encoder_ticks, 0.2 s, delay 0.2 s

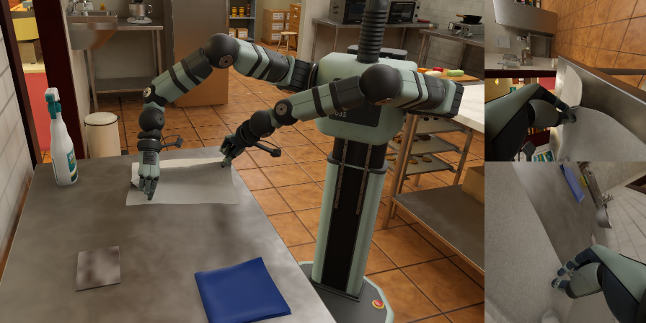R joints 117 21 -42 77 -60 -4 -50, 546 -431 913, 12 -13 -98, 77 64 1, 1, tips 12 29 104, 13 49 105, 5 37 62, -9 34 56. L joints 110 -22 62 76 7 -22 -119, 357 -305 958, 33 -40 -86, 77 64 0, 0, tips 11 -37 105, 13 -49 107, 5 -38 52, -8 -36 47. Torso joints 736. Camera 1257 193 1475, -80 -39 -44, -45 89 3
3384,2290,1573,2927,1363,1998,1484,1,12,29,104,13,49,105,5,37,62,-9,34,56,3300,1802,2749,2908,2130,1800,698,0,11,-37,105,13,-49,107,5,-38,52,-8,-36,47,736

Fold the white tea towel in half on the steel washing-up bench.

3373,2284,1581,2912,1366,1991,1485,1,13,29,104,13,49,106,5,37,62,-9,34,56,3299,1802,2748,2905,2130,1798,698,0,14,-52,100,16,-31,101,5,-38,52,-8,-36,47,735
